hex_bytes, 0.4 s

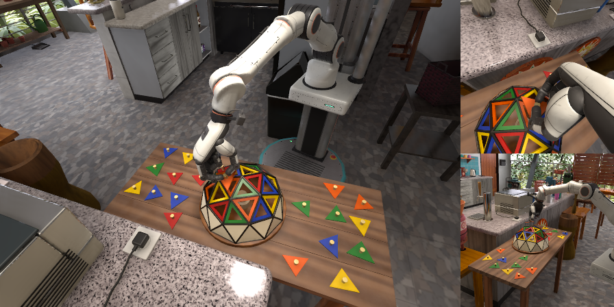R -40 584 486, 37 92 -14, -90 32 -30, 0, tips 24 50 154, 26 80 157, 9 63 91, -14 59 82, -31 59 74. Base. Camera 789, -3 70 71, 100 4 0

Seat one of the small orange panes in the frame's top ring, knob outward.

81B7FC85D80F7FB7F2FFF800800800800800800800800800800800800800800800800800800
